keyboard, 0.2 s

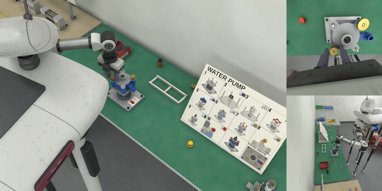R -153 1106 992, -1 100 0, 87 1 -49, 32. Base. Camera 1250, -1 78 62, 100 1 0

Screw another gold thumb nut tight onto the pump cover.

> q24
